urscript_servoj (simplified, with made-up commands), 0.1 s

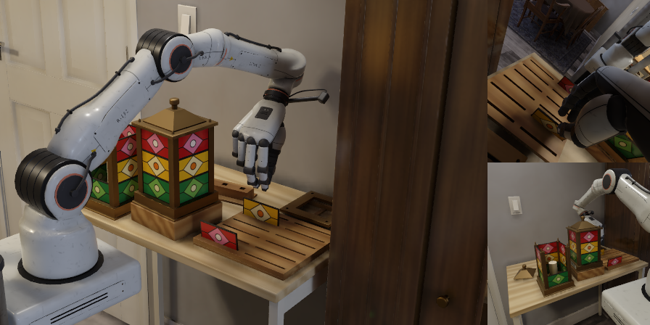R joints 0 48 61 -65 143 110, 610 -59 120, -7 -1 -100, -97 -24 7, 10, tips 21 50 177, 34 82 178, 9 82 178, -14 57 93, -30 55 84. Torso joints 477. Base. Camera -649 -1172 850, 68 63 -38, 69 -73 1
servoj([0.0064, 0.8443, 1.0687, -1.1408, 2.4882, 1.9192])
rq_move(236)
set_thumb([0.021, 0.050, 0.177])
set_index([0.034, 0.082, 0.178])
set_middle([0.009, 0.082, 0.178])
set_ring([-0.014, 0.057, 0.093])
set_little([-0.030, 0.055, 0.084])
set_torso([0.477])
set_base([0.000, 0.000, 0.0000])

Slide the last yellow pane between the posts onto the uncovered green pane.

servoj([0.0658, 0.8608, 1.0809, -1.0775, 2.4533, 2.0118])
rq_move(235)
set_ring([-0.014, 0.057, 0.094])
set_little([-0.030, 0.056, 0.084])
set_base([0.000, 0.000, -0.0003])
